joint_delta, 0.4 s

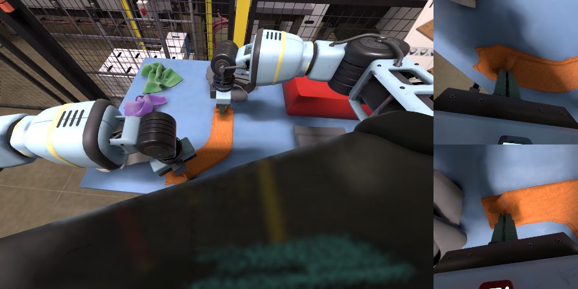R joints 108 32 -93 91 -97 82 -12, 537 -155 33, 0 1 -100, -95 32 0, 3. L joints 110 22 -101 122 77 -81 116, 349 47 32, 0 -1 -100, 26 -97 1, 3. Torso joints 404. Base. Head -17 63. Camera 175 -19 489, 43 -13 -89, -30 -95 0

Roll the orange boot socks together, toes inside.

R494494498490496494497499 L492501494496489505498498 B500500500
